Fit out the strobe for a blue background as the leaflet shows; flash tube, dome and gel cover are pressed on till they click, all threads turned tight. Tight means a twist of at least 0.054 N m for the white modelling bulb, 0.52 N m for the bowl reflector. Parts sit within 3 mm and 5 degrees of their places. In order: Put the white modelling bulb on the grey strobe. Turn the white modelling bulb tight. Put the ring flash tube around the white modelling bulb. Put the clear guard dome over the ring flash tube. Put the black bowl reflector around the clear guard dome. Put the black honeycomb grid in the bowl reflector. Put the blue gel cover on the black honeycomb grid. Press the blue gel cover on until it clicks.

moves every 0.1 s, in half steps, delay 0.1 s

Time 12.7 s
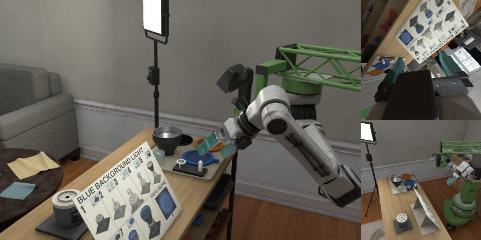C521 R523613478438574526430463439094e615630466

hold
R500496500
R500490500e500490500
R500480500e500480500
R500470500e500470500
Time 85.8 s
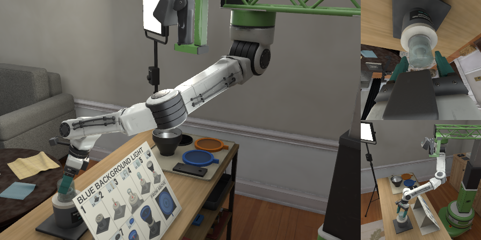C521 R399662511458590492517500402072e491579478

R534424569512484504500
R545446593519474504466e498480497
R552466607527464504500
R553476612532456505500
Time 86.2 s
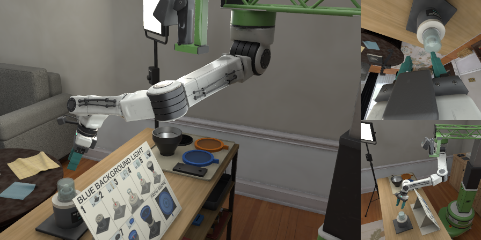C521 R406647524456590495528508404046e491572475

R555484612534452501500
R554488613535452498500
R555494615536452496500
R556500614536452496500
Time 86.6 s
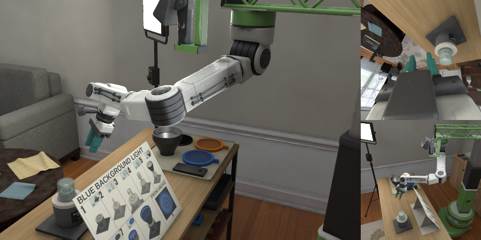C521 R417643548456590502556530423030e489578479

R556504614534452494500e483554550
R556506614535452491500e483556557
R556510614536452488500e487562564
R556512614536452488500
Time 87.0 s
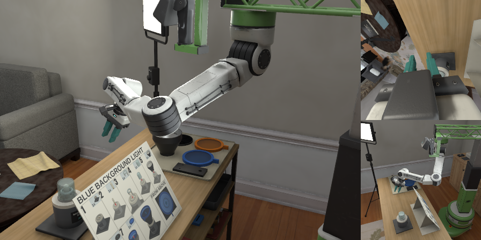C521 R430644574458590511582543461030e486593493

R556516614533452488500
R556520614533452488500
R557524611533452485500
R556526609532452483500
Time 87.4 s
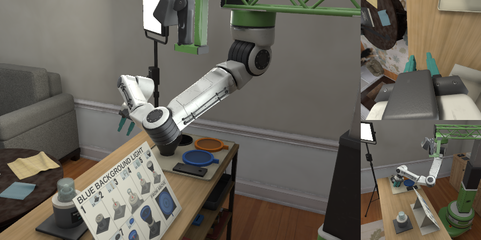C521 R441648598461590519592539502030e486608510

R556528609527452480500e514552589
R558532608522452476500e510542599
R558538601507450467500e499522618
R559546595490450456500e489502639
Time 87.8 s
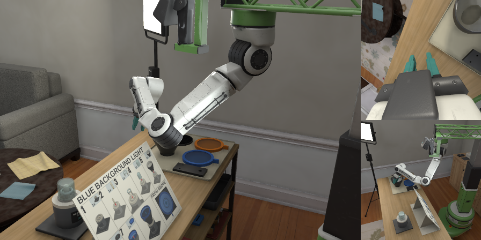C521 R452653618467592523590524536030e488615524

R559550593479458454500e486484649
R559552586474468457500
R546546566481480472500
R529540543490490485500
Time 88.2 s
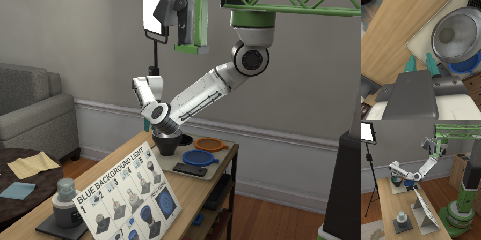C521 R465665639496600502578502563030e487613559

R513524520
hold
R500500500
hold
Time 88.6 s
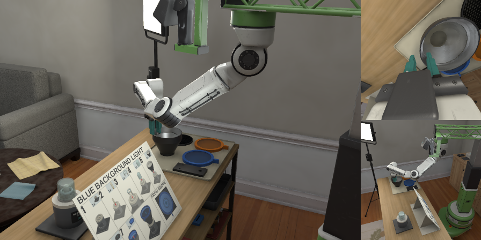C521 R468669643499600499576501565030e488613563

hold
hold
hold
R497500499
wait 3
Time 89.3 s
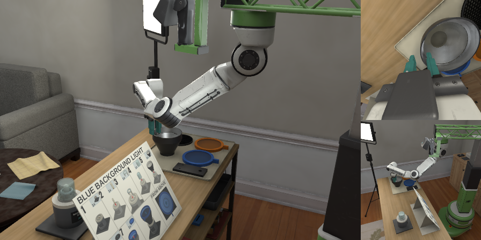C521 R467669643499600499577501564030e488613563

R502512499501500497500
R503526501
R503534501
R500532500
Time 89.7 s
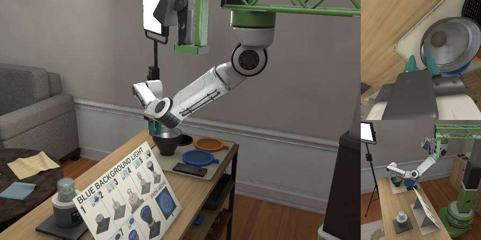C521 R468672643501600500576500564030e488613563

R500528500
R500520500501500502470
R502510499
hold
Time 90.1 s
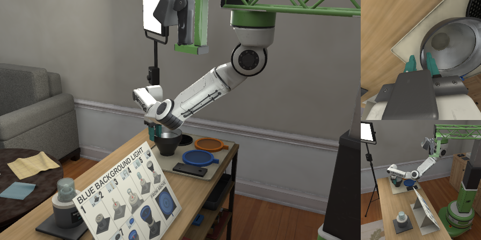C521 R468678643500600500577500564030e490615563

hold
hold
hold
hold
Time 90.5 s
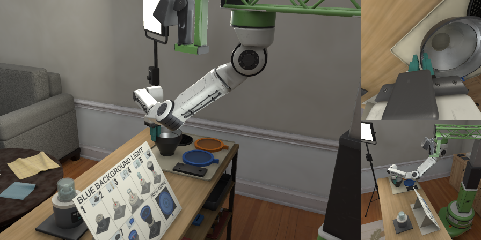C521 R468678643500600500577500564005e490615563

hold
R500498500
R500490500
R500478500
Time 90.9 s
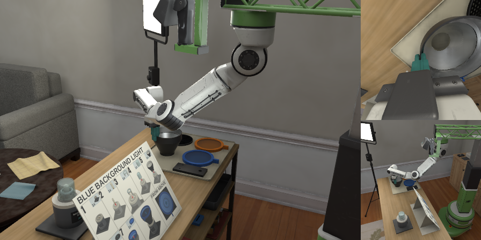C521 R468678643500600500577500564004e490615563

R500462500
R500450500
R500448500
R500456500e486482500
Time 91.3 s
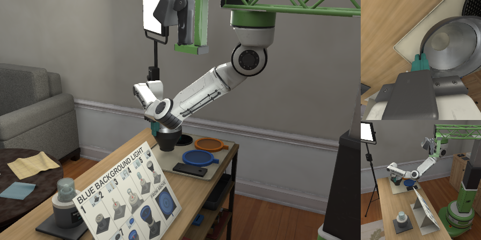C521 R468670643499600500577500564004e489614562

R500474500
R500488500
hold
hold
hold
